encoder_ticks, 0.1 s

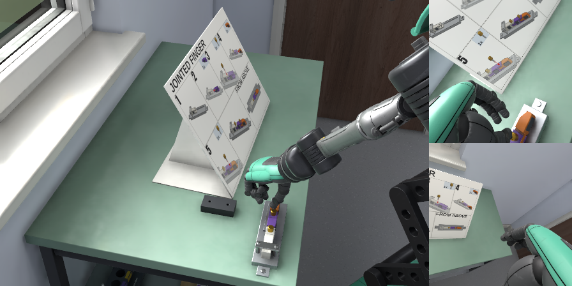R joints 117 14 -78 114 -100 104 -83, 356 72 400, 0 0 -100, 100 0 0, 96, tips 15 -12 123, 21 106 124, 4 106 125, -13 107 122, -28 104 102. L joints 57 123 -107 137 -1 -21 89, 234 423 62, 0 -1 -100, -99 -16 1, 13, tips 15 -33 124, 23 -62 126, 6 -61 125, -10 -40 66, -21 -40 59. Torso joints 273. Base. Camera -305 963 779, 64 -47 -61, -58 -81 2
3381,2206,1161,3346,906,3226,1106,96,15,-12,123,21,106,124,4,106,125,-13,107,122,-28,104,102,2693,3445,831,3612,2039,1807,3065,13,15,-33,124,23,-62,126,6,-61,125,-10,-40,66,-21,-40,59,273,0,0,2048

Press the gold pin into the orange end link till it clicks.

3381,2206,1161,3346,905,3226,1107,96,15,-12,123,21,106,124,4,106,125,-13,107,122,-28,104,102,2687,3452,841,3618,2046,1808,3062,20,15,-27,124,23,-66,126,6,-66,126,-10,-40,66,-21,-39,59,273,0,0,2048
